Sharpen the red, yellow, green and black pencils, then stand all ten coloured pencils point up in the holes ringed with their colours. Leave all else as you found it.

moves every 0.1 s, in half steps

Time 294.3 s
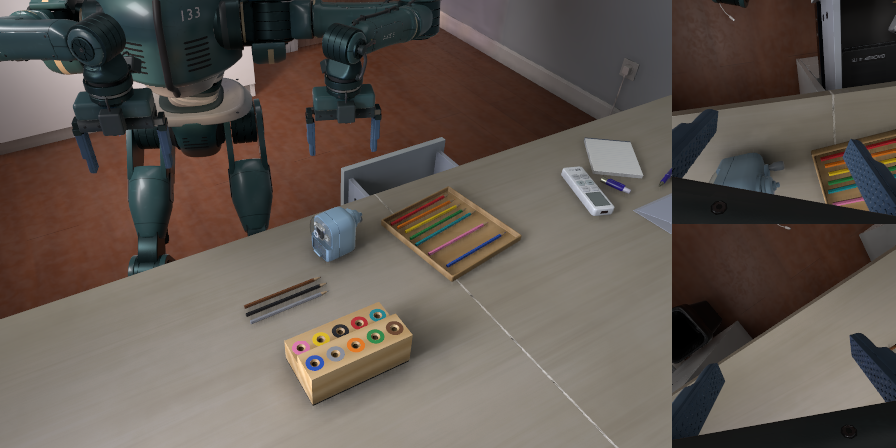C541 R415637448500600499599500513110e346594474 L503657491500600500599500512110e543615554

hold
R500496500 L500496500
R500486500e500486500 L500486500e500486500
R500474500e500472500 L500474500e500472500
R500464500e500464500 L500464500e500462500
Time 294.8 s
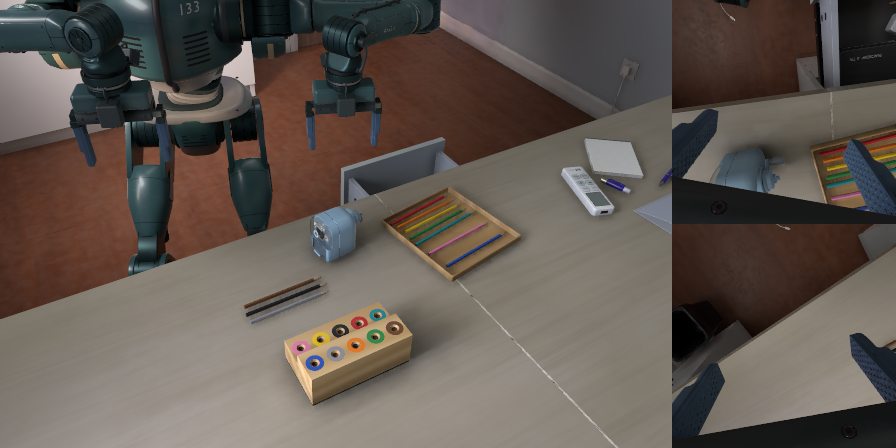C541 R416633448500600499599500513110e346590474 L503653491500600500599500512110e543611554

R500454500e502460501 L500454500e500460500
R500454500e502458501 L500454500e501462498
R500456500e500458500 L500456500e500462500
R500458500e500458500 L500460500e500458500
R500460500e500460500 L500460500e500458500
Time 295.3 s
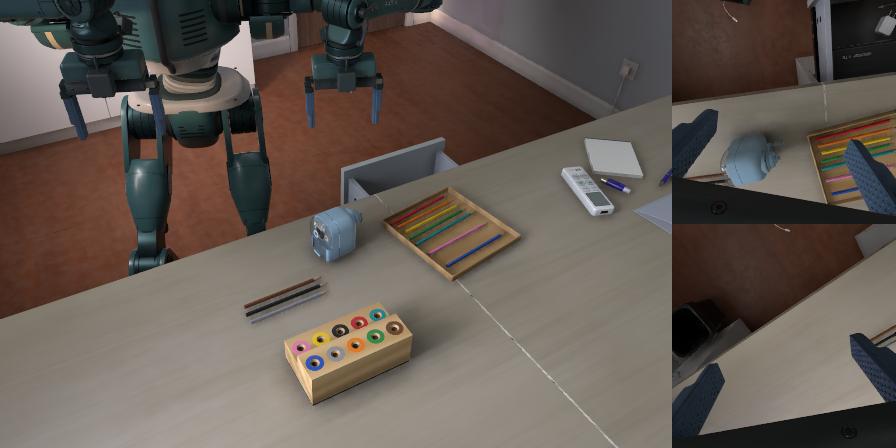C541 R415620448500600499599500513110e346579474 L503641491500600500599500512110e543600553

R500460500e500460500 L500460500e500460500
R500460500e500460500 L500460500e500460500
R500460500e500460500 L500460500e500460500
R500462500e500462500 L500462500e500462500
R500464500e500462500 L500464500e500462500
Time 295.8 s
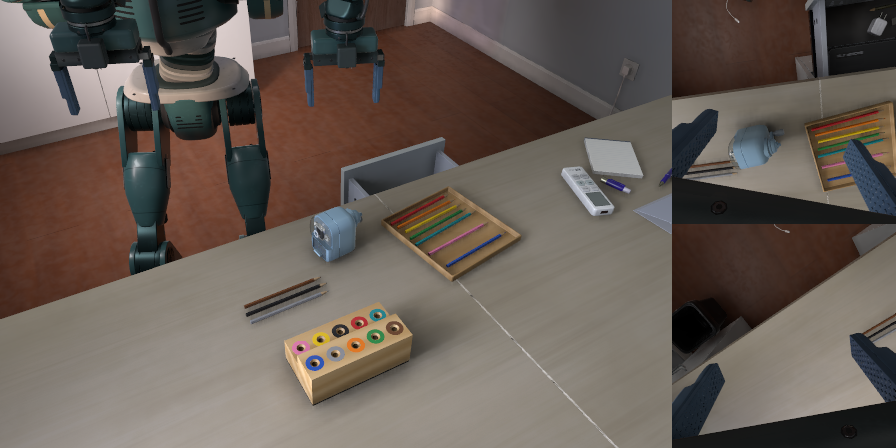C541 R415609448500600499599500513110e346568474 L503630491500600500599500511110e543589553

R500462500e500462500 L500462500e500462500
R500464500e500464500 L500464500e500462500
R500466500e500464500 L500466500e500464500
R500468500e498464499 L500466500e500464500
R500472500e497466498 L500474500e501464503
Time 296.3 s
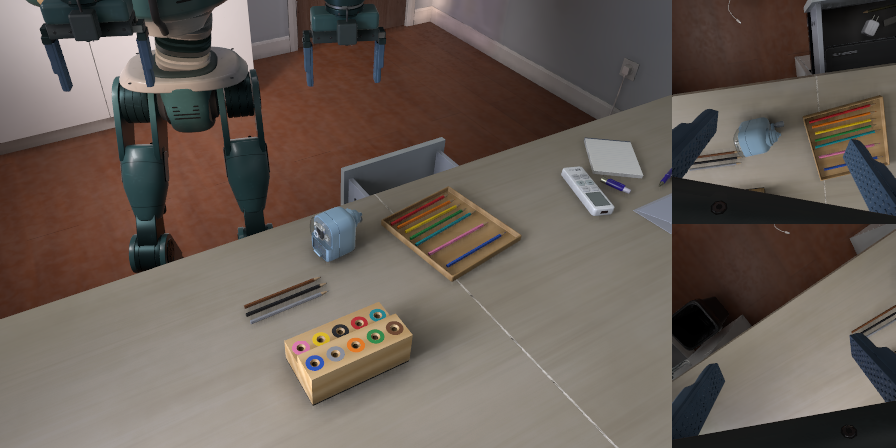C541 R416599448500600499599500513110e346557474 L503620491500600500599500511110e543579553

R500484500e498480499 L500486500e501476503
hold
hold
hold
hold
R500500500
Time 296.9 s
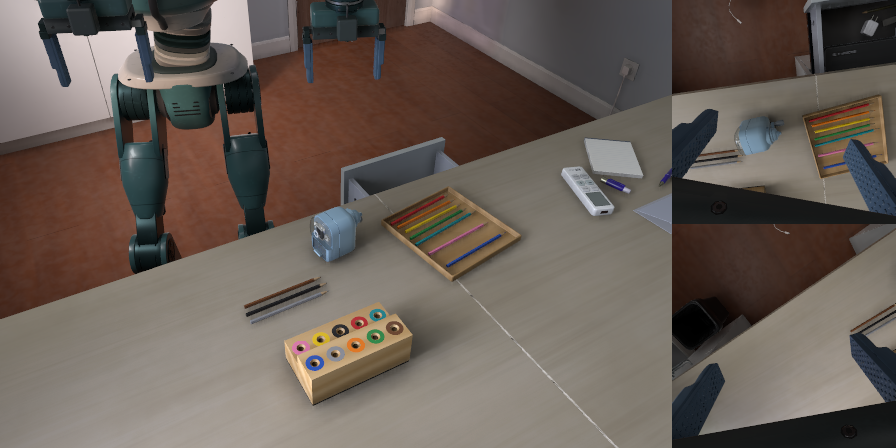C541 R415598448500600499599500513110e346555474 L503619491500600500599500511110e543576554

B504500503
B514502513
B528504526
R503502495 B541507538
B551508547
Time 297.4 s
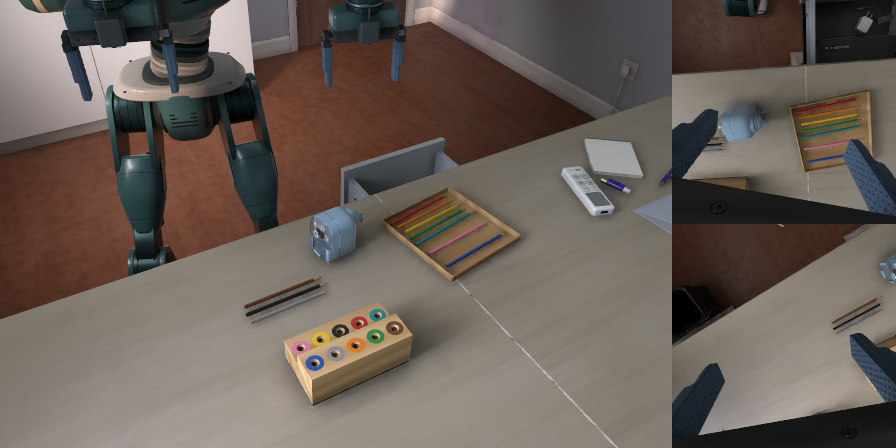C541 R430598435501600499598500522110e356555459 L513619487500600500598500521110e547576553

B556509551
B556509552
B552509549
B545508543
B534506532
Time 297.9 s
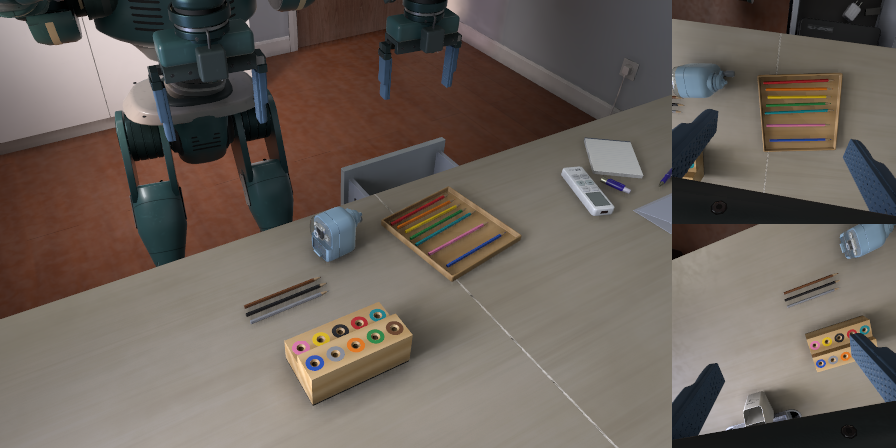C541 R464599414500600499592500539110e387555423 L536619480500600500592500538110e557576551

B520503519
hold
hold
hold
hold
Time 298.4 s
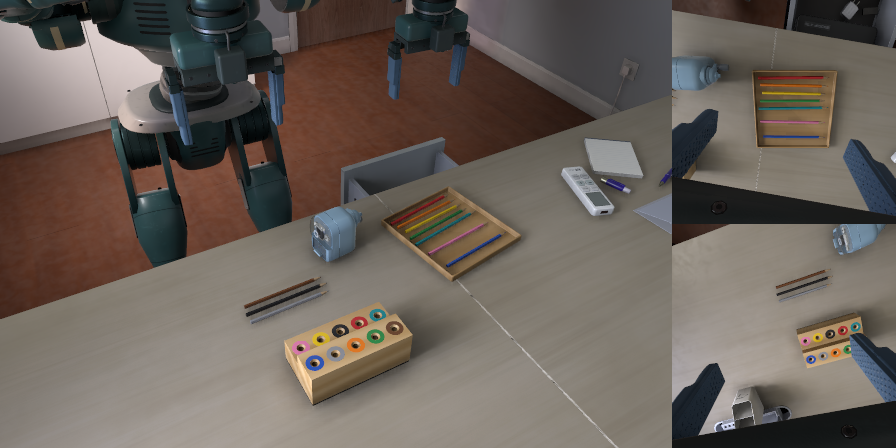C541 R467598413501600499591500541110e393555417 L538619480500600500592500540110e559576551

hold
hold
hold
R511506512500510500490 L503512506500490500460
R521514526500520500500 L507524510500480500460
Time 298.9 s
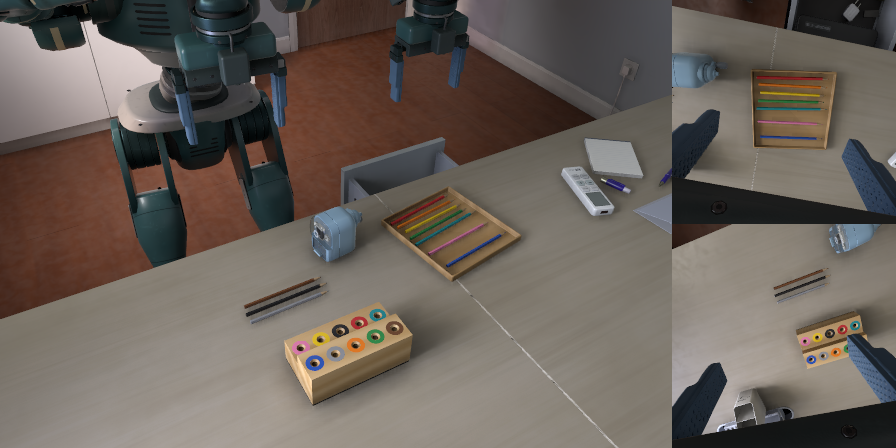C541 R469599414501600499593500536101e394555417 L539620481500600500589500545103e559576552

R529528538500528500500 L508528515500472500460
R532542541500534500500 L509528516500468500460
R534548540500536500500 L509530516500466500460
R534550540500534500500 L511530517500464500460
R532552541500534500500 L511528517500464500460
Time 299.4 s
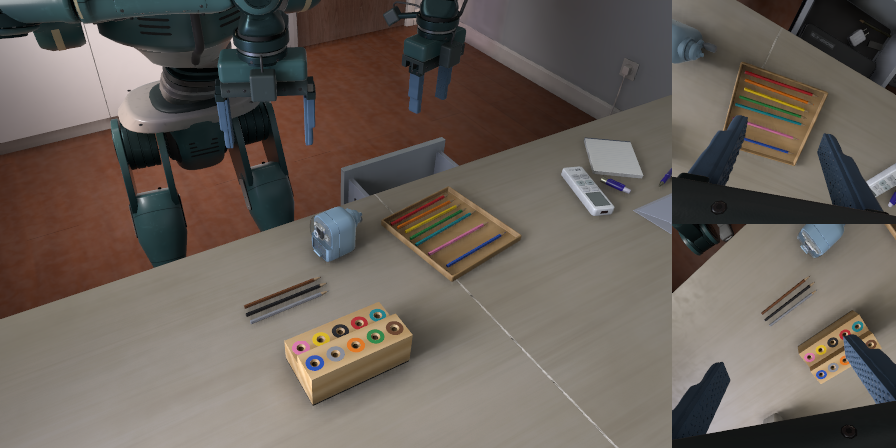C541 R478612426500600499600500505100e402558419 L541629485500600500571500571058e557579558

R531552540500536500500 L511528517500464500460
R531550537500536500500 L511528517500464500460
R531552537500536500500 L511528517500464500464
R532554538500534500500 L511528517500464500500
R531554540500534500500 L511528517500464500500
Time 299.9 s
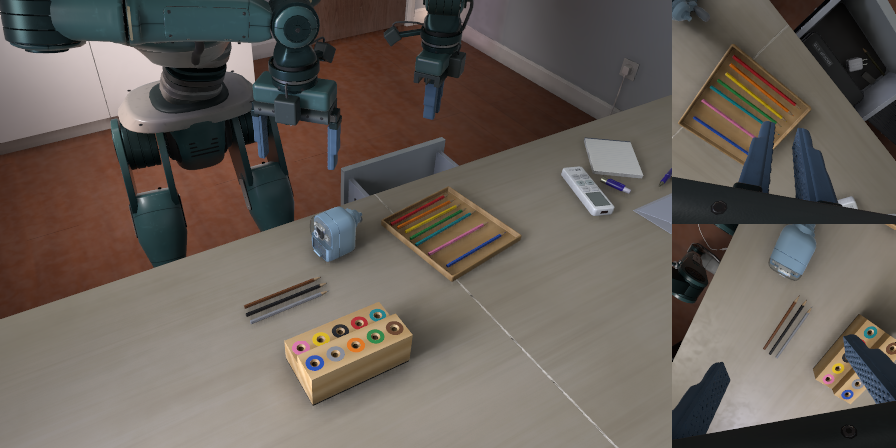C541 R487626436499600499596500471100e413563421 L544637490500600500542500591013e555581564

R529554538500536497500 L511528517500464500500
R530554535500536497500 L511528517500464500500
R530554535500534500500e541518522 L509528516500466500500
R531556537500536500500 L511530517500464500500
R528556537500536500500 L509530516500464500500
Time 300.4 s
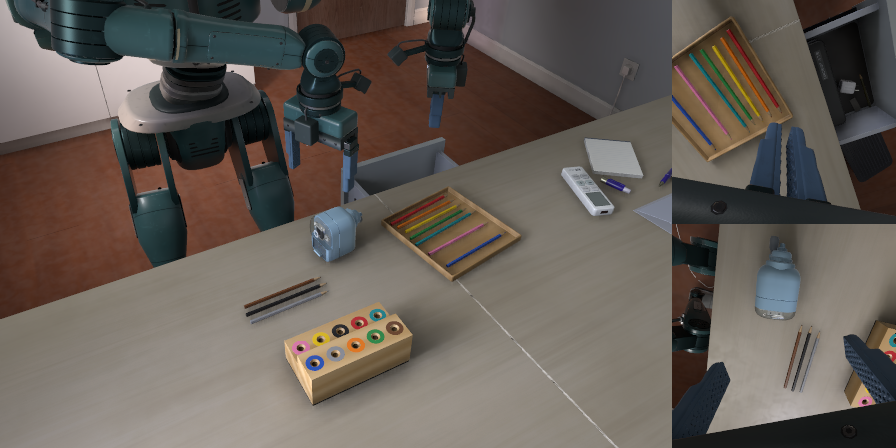C541 R495642447500600500580500440100e424569427 L547645495500600500508500600007e553583569

R527556535500534500500 L509530516501464499500
R527556532500534500500 L508530515500464500500
R524554529499532499500 L508530515499466499500
R519548524499528499500 L506530513499466499500
R511536515500520500500 L504532510500464500500
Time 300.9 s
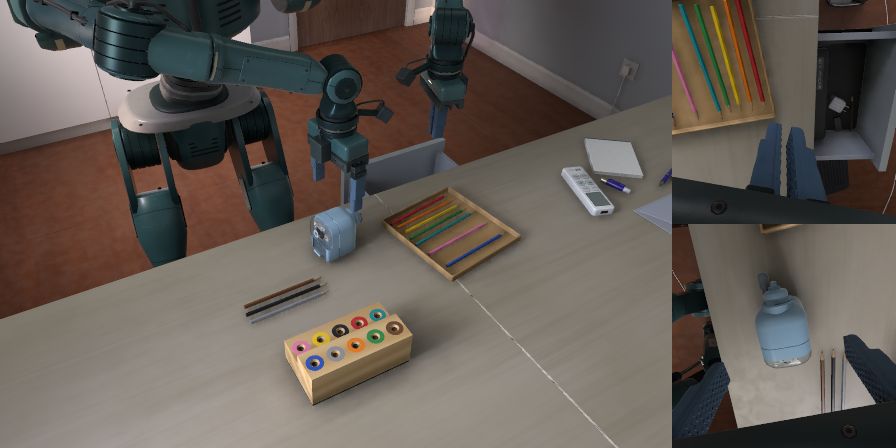C541 R501656454500600500559500419100e433578433 L549653498500600500474500597007e552583572

R505520506500510500500 L502534509500464500500
L501534507500464500500
L498532504500464500500
L496532501500466500500
L494528500500474500500
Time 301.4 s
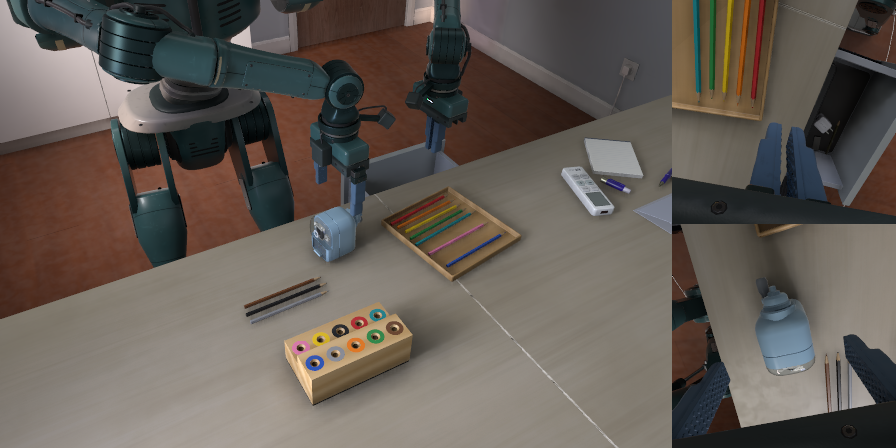C541 R501658455500600500557500418100e434579434 L549663499500600500443500582007e552583571

L494524497500482500500
L497514497500490500500
hold
hold
R500526500500500500484
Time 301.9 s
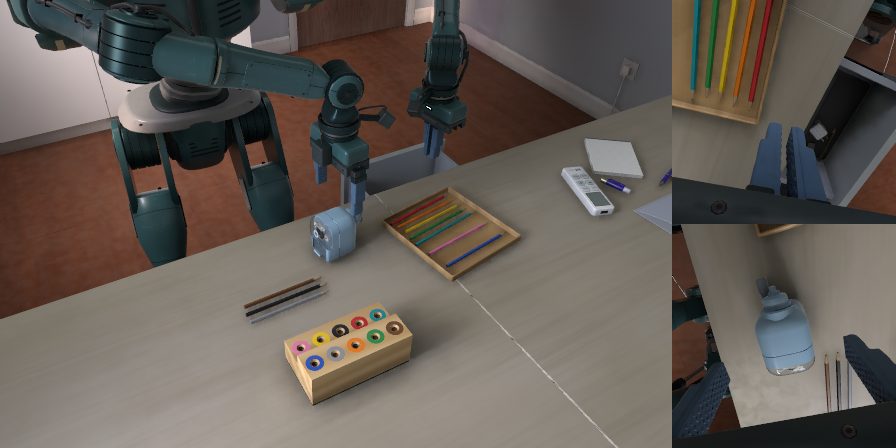C541 R502658455500600500557500418100e434579434 L548665499500600500438500578007e553583569

R499556499
R497576500
R497582500501500499500e501566507
R497572500e498562507
R499552501e500542508
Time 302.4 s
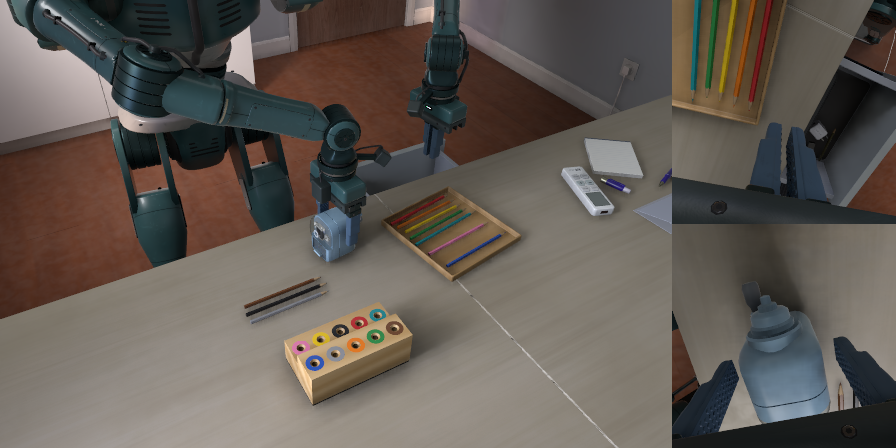C541 R501678455500600501557500418084e434593436 L548665499500600500438500579007e553583569

R500526500
R500508500
hold
R500500500500500500460
hold
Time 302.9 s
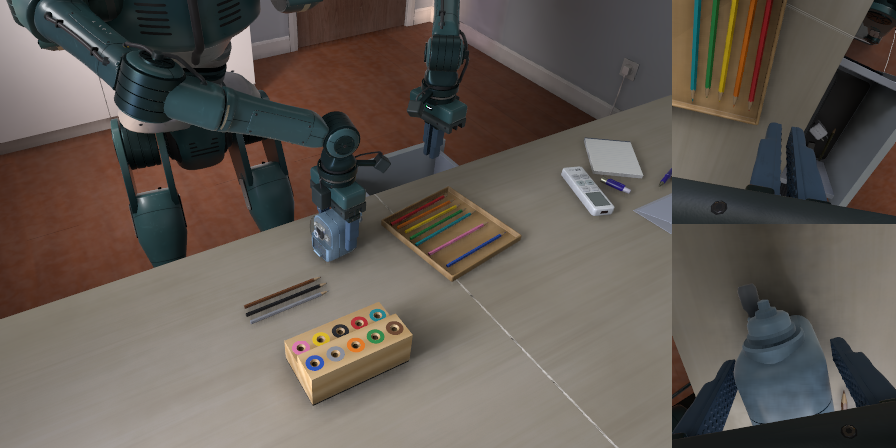C541 R501680455500600500557500418074e434596437 L548665499500600500438500579007e553583569

hold
hold
hold
hold
hold
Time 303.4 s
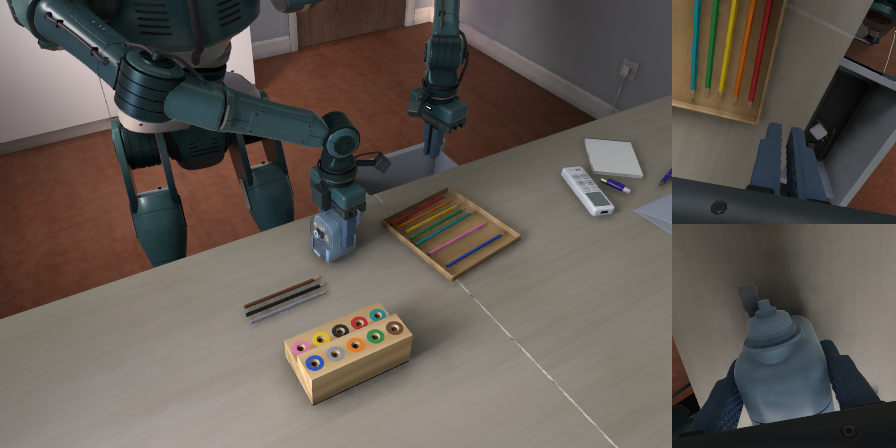C541 R501680455500600500557500418061e434596437 L548665499500600500438500579007e553583569

R500496500
R500492500
R500484500
R500480500500502500500
R500484500500518500500
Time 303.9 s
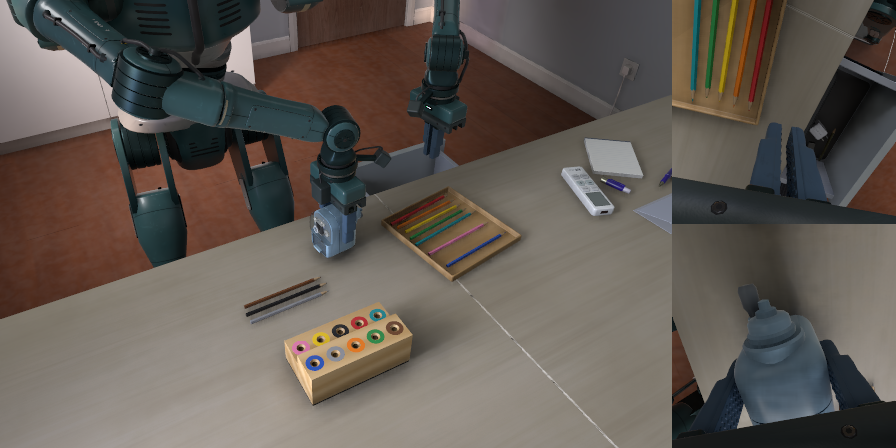C541 R501677455500600500554500416061e434594436 L548665499500600500438500579007e553583569

R500494500500538500500
R500498500500558500500
R500500500500574500500
R500498500499582501500
R500498500499590501500
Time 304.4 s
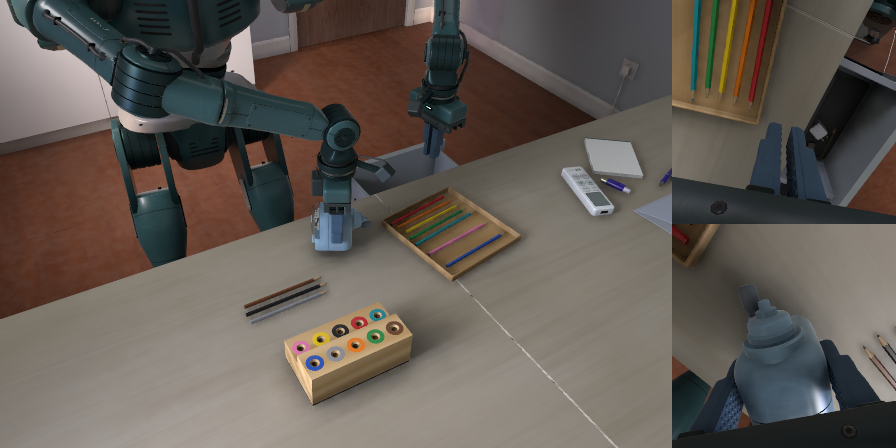C541 R501677455500600500492500400061e434593436 L548665499500600500438500579007e553583569

R500500500500594500500
R500500500500594500500
R500498500500592500500
R500498500499594501500
R500498500499594501500
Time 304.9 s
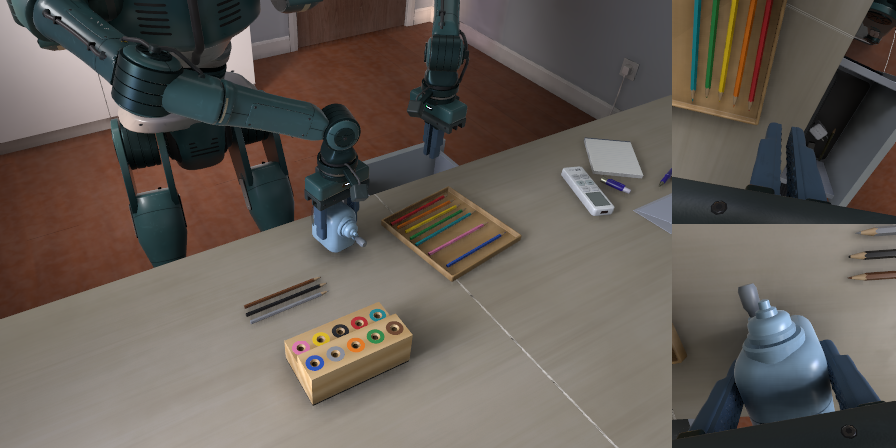C541 R501677455500600500417500445061e434593436 L548665499500600500438500579007e553583569

R500500500500594500500
R500500500500588500500e494514497
R500500500500580500500
R500498500500564500500
R497498500500548500500
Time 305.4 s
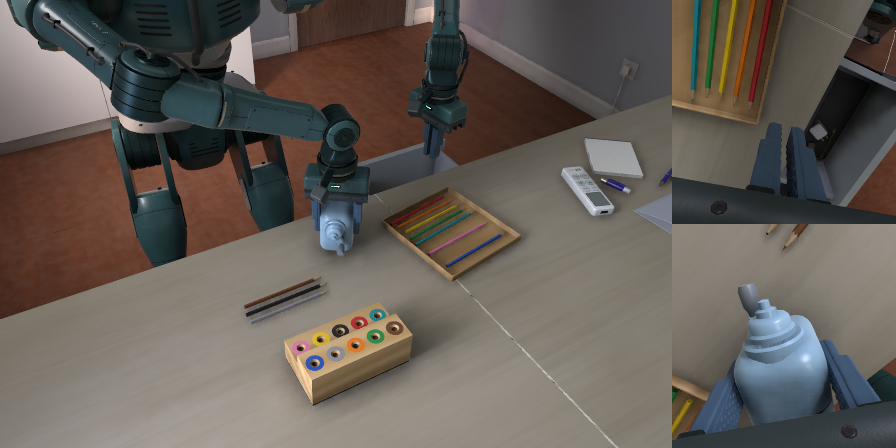C541 R501677455500600500401500515061e434595436 L548665499500600500438500579007e553583569

R483498494500532500500
R465500483500522500500
R446500473501522501500
R432500464501526501500
R423500460500530500500
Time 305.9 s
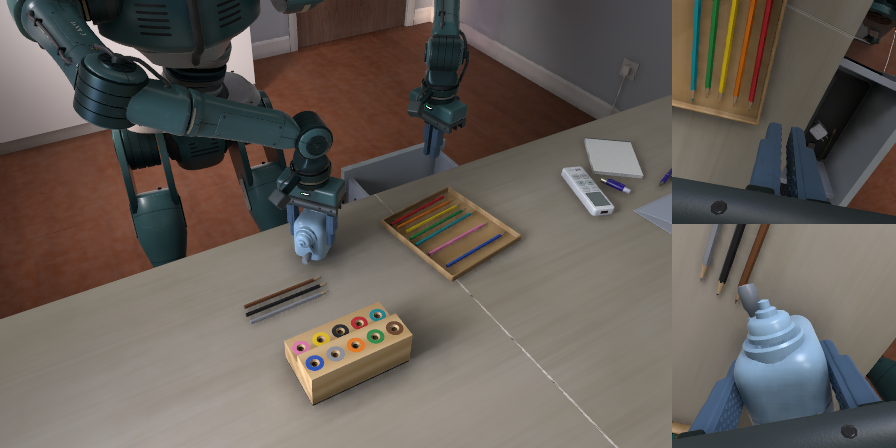C541 R488677448500600500408500540061e425592427 L548665499500600500438500579007e553583569

R416500458500534500500
R414498456501536501500
R414498456500534503500
R414500456500534503500
R416500458501534501500
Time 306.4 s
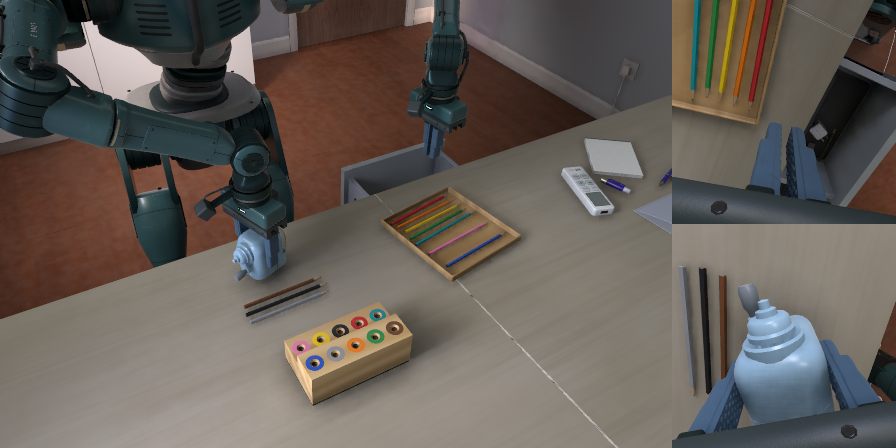C541 R464677436500600500427500568061e403588415 L548665499500600500438500579007e553583569

R418500461500532500500
R427500464499530501500
R443498470501524501500e449486492
R460500480501516501500 Le497502500
R478510490499508501500
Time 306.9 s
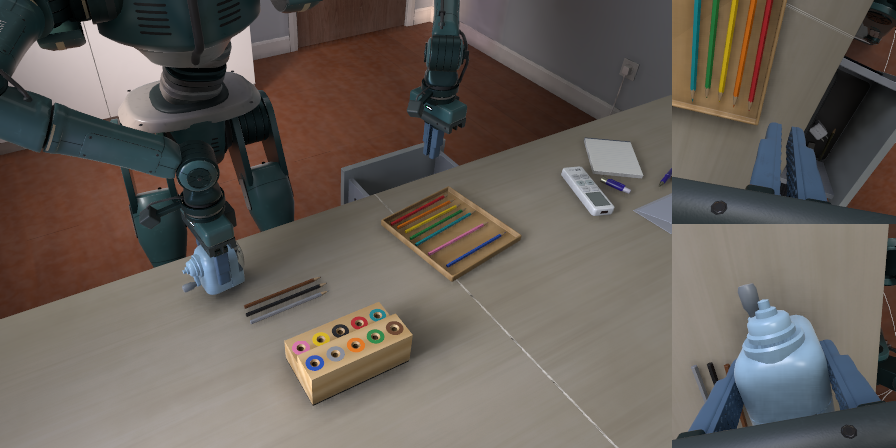C541 R448677428500600500444500583061e385585412 L548665499500600500438500579007e553583569

R492520497
R499516499500500500500
R501510499500500500523
R501504499
hold
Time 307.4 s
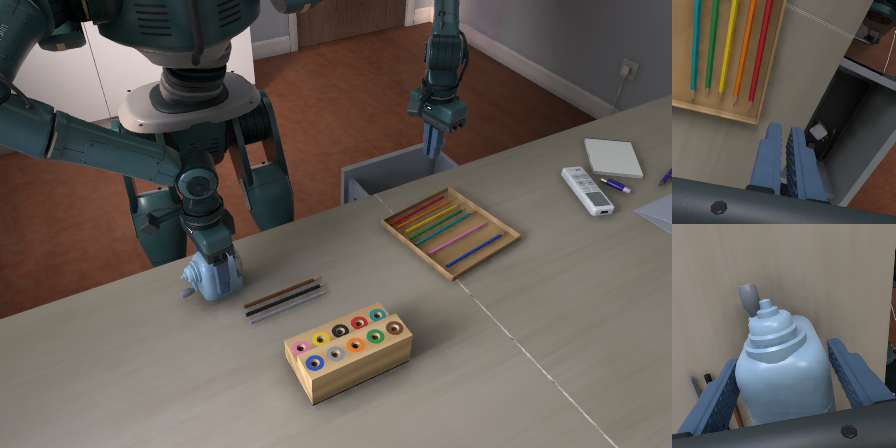C541 R448681427500600500444500583078e385587412 L548665499500600500438500579007e553583569

hold
hold
hold
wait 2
L492520480499500499493
L486542455
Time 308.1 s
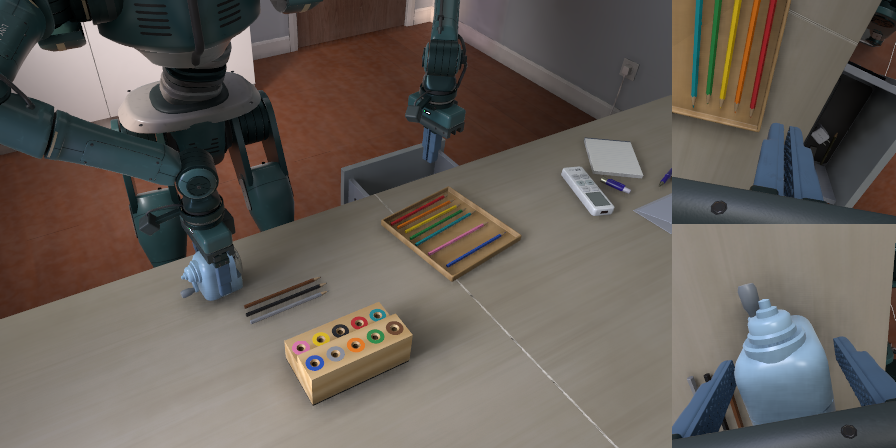C541 R448680427500600500444500583084e385587412 L547668496500600500438500579000e554584567

L482554435501502499500e534502404
L479556427e529504387
L482554438e519504405
L486548455
L493534477
